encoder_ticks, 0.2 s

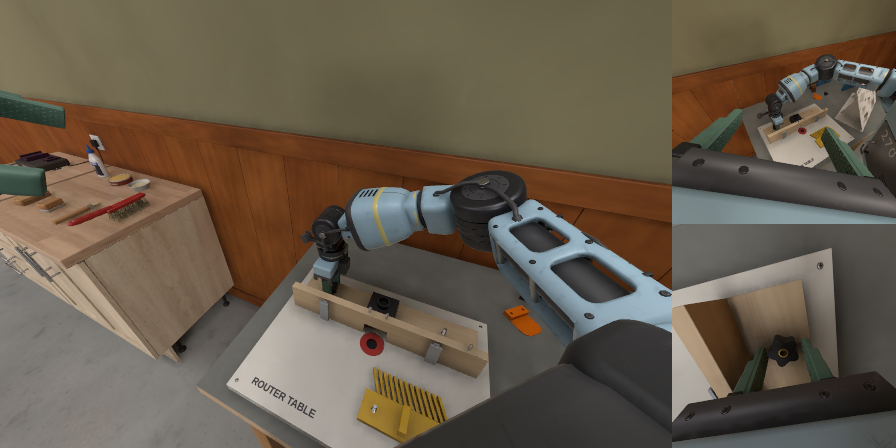R joints 101 24 -118 72 -79 65 0, 543 -180 58, 0 0 -100, 71 -70 0, 47. L joints 85 45 -26 112 -71 78 -17, 401 140 526, 25 -88 -40, -96 -17 -21, 110. Torso joints 510. Base. Camera 105 -30 593, 77 -28 -57, -34 -94 0
3202,2316,706,2871,1149,2791,2053,47,3017,2555,1754,3320,1243,2932,1855,110,510,0,0,2048

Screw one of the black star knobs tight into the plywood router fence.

3190,2322,730,2873,1130,2802,1726,47,3017,2555,1754,3320,1243,2933,1855,110,510,0,0,2048
